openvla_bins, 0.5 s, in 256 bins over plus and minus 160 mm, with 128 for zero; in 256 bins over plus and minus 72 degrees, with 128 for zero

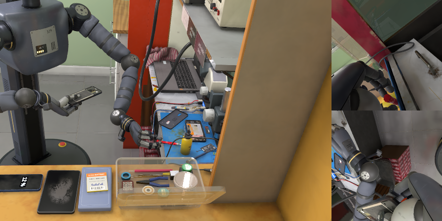R -355 -47 1447, 68 -48 56, 13 83 54, 1, tips 15 37 124, 21 53 125, 4 53 126, -12 51 120, -27 49 109. L -31 131 1499, 99 16 0, 9 -54 84, 20, tips 15 -30 125, 23 -64 126, 6 -64 125, -10 -40 66, -21 -39 60. Camera 1711, 10 -83 -55

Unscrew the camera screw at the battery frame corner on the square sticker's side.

128 128 128 128 128 128 0 128 128 128 128 128 128 128 128 128 128 128 128 128 128 128 131 128 129 128 128 128 37 128 124 128 128 133 128 128 132 128 128 128 128 128 128 128
